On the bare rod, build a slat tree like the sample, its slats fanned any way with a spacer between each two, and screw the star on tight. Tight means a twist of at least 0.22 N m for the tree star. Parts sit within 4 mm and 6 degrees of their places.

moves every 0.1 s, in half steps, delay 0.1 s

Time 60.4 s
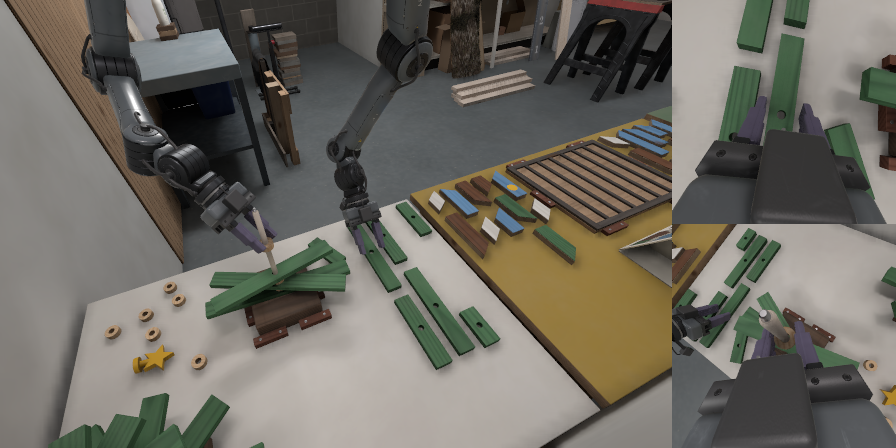C545 R456628353563571470457501410031e369560433 L515673388527572436408500462048e529558429

R500570500 L500514500500500500460
R500556500 L500510500502500501460
R500544500 L502504501500500500460
R500530500 L502502501500500500460
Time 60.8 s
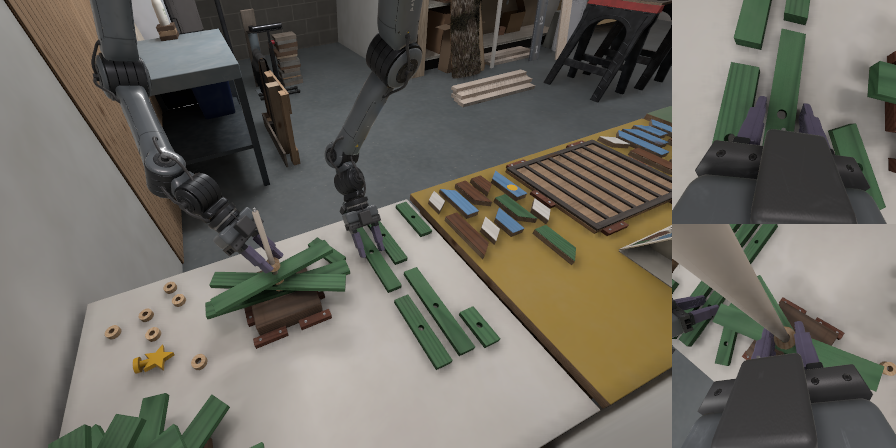C545 R456642353563572470457500410031e373562431 L515676388527572436408500462040e526559428

R500518500500500500515 L500500500500500500490
L500500500500500500490
L500500500500500500490
hold
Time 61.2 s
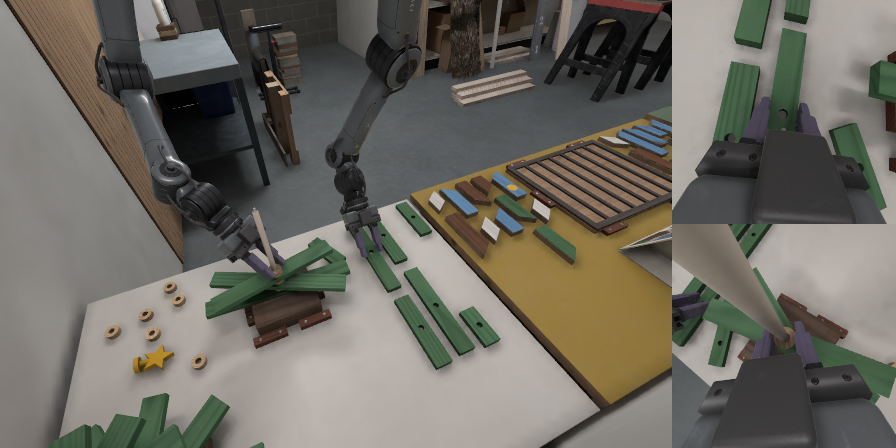C545 R456646353563572470457500410031e374562430 L515676388527572436408500462039e526559428

hold
hold
hold
hold
R488490505 L500488500
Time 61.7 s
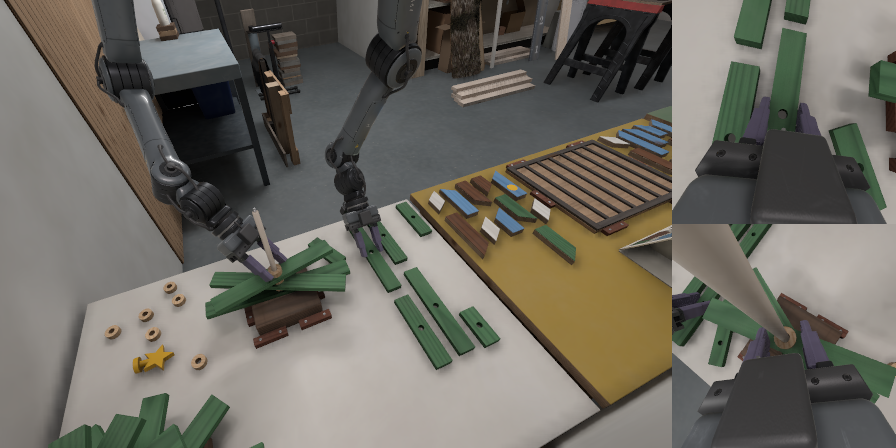C545 R456646353563572470457500410046e374562430 L515676388527572436408500462039e526559428

R473480509 L500474500
R448472515 L498450499e556480521
R427470518500502500500 L493426496500504500500
R411482514501508504500 L488408493500512500500
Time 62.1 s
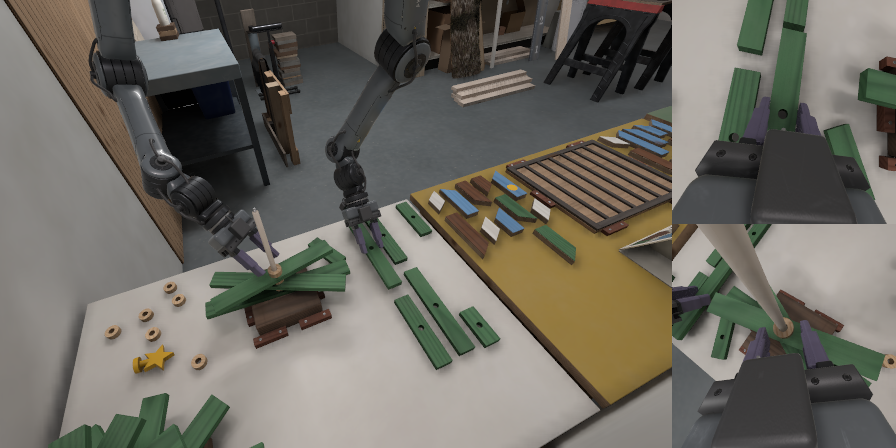C545 R448641356563572470457500410046e365558436 L514667388526572436407500462039e538555433

R404498510504514507500 L482400489498520499500
R402514503506518508500 L475398485498524499500
R401526498506520510500 L466400481498526499500e562462515
R402536495507520512500 L459402475498530499500e556464509
